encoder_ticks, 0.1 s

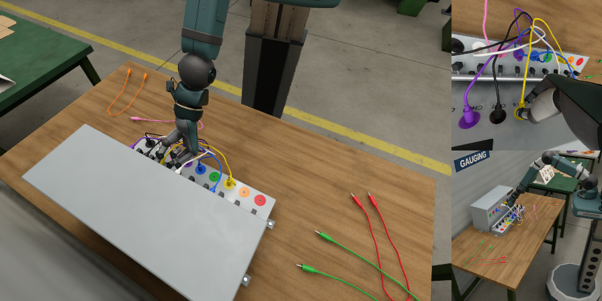R joints 6 61 88 -6 -136, 736 -109 985, 78 -51 -37, -3 56 -83, 1, tips 17 35 124, 16 57 126, 6 45 63. Torso joints 829. Camera 929 135 1447, -51 -20 -83, -35 94 -1
2120,2740,3046,1978,499,1,17,35,124,16,57,126,6,45,63,829

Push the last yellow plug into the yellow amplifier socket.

2121,2744,3033,1980,497,1,17,53,118,19,38,118,6,45,63,829
